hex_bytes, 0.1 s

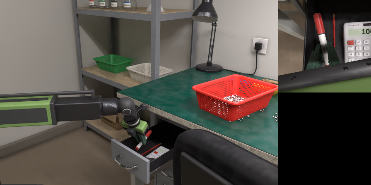R 6 669 1094, 25 89 39, 84 0 -54, 16. Camera 730, 0 36 93, 100 1 0

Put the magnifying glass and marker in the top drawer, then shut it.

87D7FB84379E7FB893FFC
